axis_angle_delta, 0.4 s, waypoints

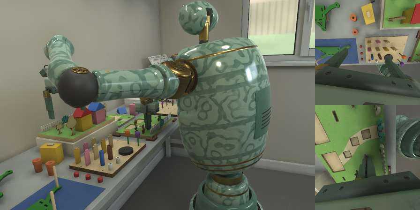R 404 23 24, 0 0 -100, -97 -26 0, 2. L 404 439 207, 0 0 -100, 0 -100 0, 110. Base. Camera -338 862 420, 61 -75 -25, -79 -62 -5

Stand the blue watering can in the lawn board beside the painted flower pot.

right position: 0.0 0.0 -0.1; rotation: 0.27 0.37 -0.89 0.4; gripper: 2.4
left position: 0.0 0.0 0.0; rotation: -0.04 0.99 -0.16 0.2
base: -0.1 0.0 0.0
